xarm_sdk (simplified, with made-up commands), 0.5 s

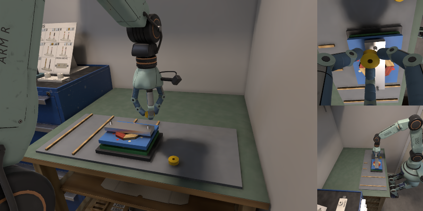R 408 -57 136, 0 0 -100, -82 58 0, 27, tips 0 -21 146, 18 11 146, -19 11 146. Base. Camera -138 -256 417, 87 27 -41, 28 -96 -4
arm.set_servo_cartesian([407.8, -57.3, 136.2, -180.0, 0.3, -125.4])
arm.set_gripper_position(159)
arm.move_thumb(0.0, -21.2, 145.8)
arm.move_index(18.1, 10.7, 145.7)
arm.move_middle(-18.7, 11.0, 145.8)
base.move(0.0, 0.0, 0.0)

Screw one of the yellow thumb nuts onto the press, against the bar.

arm.set_servo_cartesian([398.6, -51.9, 124.2, -180.3, 0.5, -115.7])
arm.set_gripper_position(71)
arm.move_thumb(0.0, -15.2, 143.8)
arm.move_index(11.1, 5.7, 142.7)
arm.move_middle(-10.7, 6.0, 141.8)
base.move(0.1, 0.0, 0.0)
